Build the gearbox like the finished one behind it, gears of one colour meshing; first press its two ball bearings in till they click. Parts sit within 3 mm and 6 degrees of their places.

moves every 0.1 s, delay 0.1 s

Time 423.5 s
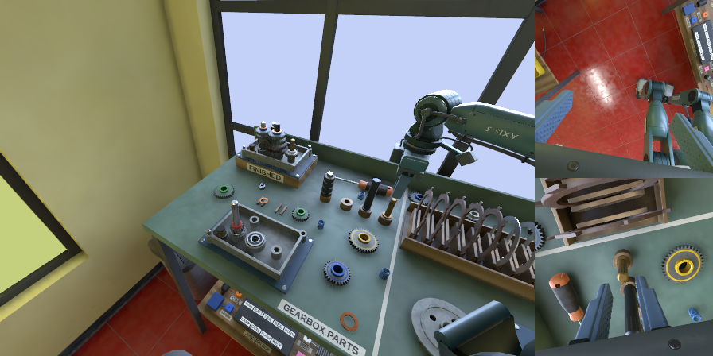C538 R583595359500600500448500415027e620539293 L389556267500600500594500534110e369529200 E480538

R501509500
R502517500
R502521500
R501521500
R500516500
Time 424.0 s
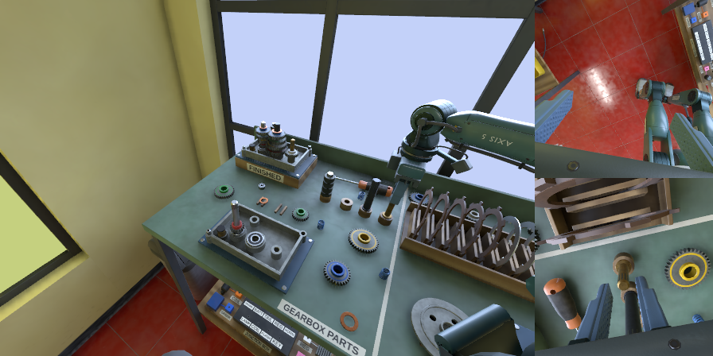C538 R584601359500600500447500415027e620540293 L389556267500600500594500534110e369529200 E480538

R500511500
R500506500
hold
hold
R500500500500500500473
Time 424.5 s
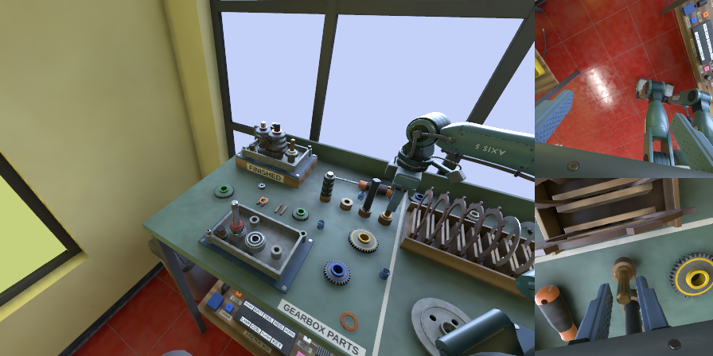C538 R584607359500600500448500415027e619541294 L389556267500600500594500534110e369529200 E480538

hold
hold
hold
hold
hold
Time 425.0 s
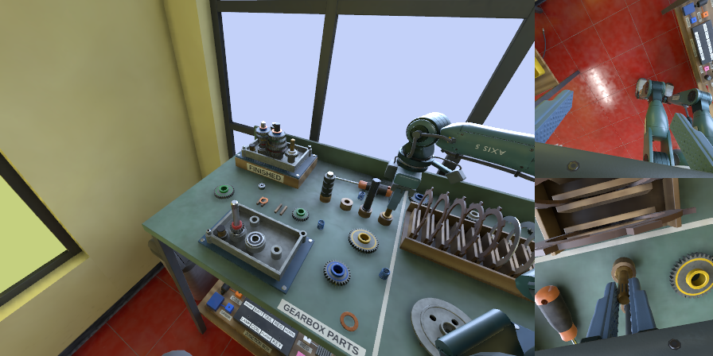C538 R584607359500600500448500415013e619541294 L389556267500600500594500534110e369529200 E480538

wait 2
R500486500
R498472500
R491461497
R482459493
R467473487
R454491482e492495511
